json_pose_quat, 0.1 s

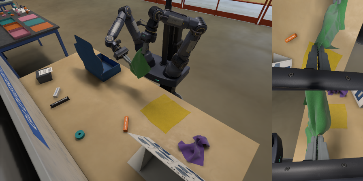R 422 -23 1035, 0 86 -50, 100 0 0, 2. L 425 112 1171, 31 -16 -94, -95 -5 -31, 2. Base. Camera 1095 649 1675, -52 -49 -70, -64 77 -6
{"right": {"position": [0.422, -0.023, 1.035], "rotation": [0.353, -0.613, -0.612, -0.352], "gripper": 0.002}, "left": {"position": [0.425, 0.112, 1.171], "rotation": [0.052, -0.705, 0.687, -0.171], "gripper": 0.002}, "base": [0.000, 0.000, 0.000]}

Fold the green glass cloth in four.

{"right": {"rotation": [0.353, -0.612, -0.613, -0.354], "gripper": 0.017}, "left": {"gripper": 0.000}}
